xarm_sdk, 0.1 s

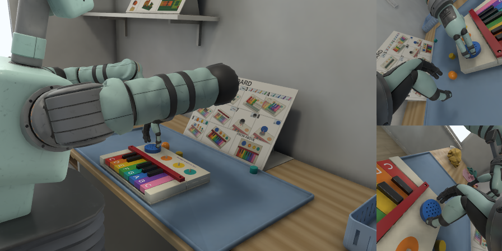R 467 92 71, 0 -1 -100, -1 100 -1, 50, tips 13 8 104, 18 71 105, 4 71 105. L 539 203 109, 0 0 -100, -50 86 0, 43, tips 13 -11 104, 18 -67 105, 3 -67 105. Base. Camera -96 -758 474, 61 72 -32, 77 -64 4
right.set_servo_cartesian([467.1, 92.3, 71.1, -179.7, -0.1, -179.6])
right.set_gripper_position(530)
right.move_thumb(12.6, 8.4, 104.5)
right.move_index(17.6, 71.2, 105.1)
right.move_middle(3.7, 71.4, 105.5)
left.set_servo_cartesian([538.8, 203.2, 109.1, -179.7, -0.1, -149.9])
left.set_gripper_position(459)
left.move_thumb(12.5, -11.3, 104.4)
left.move_index(17.9, -67.3, 105.5)
left.move_middle(3.5, -67.4, 105.3)
base.move(0.0, 0.0, 0.0)

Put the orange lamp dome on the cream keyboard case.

right.set_servo_cartesian([467.8, 92.3, 70.6, -179.7, 0.0, -179.6])
right.set_gripper_position(469)
right.move_thumb(12.8, 10.3, 104.4)
right.move_index(17.9, 68.5, 104.9)
right.move_middle(3.2, 67.6, 105.6)
left.set_servo_cartesian([539.3, 203.1, 108.2, -179.8, -0.1, -149.9])
left.set_gripper_position(462)
left.move_thumb(12.1, -11.2, 104.4)
left.move_index(18.0, -66.6, 105.5)
left.move_middle(3.5, -67.2, 105.3)
base.move(0.0, 0.1, 0.0)
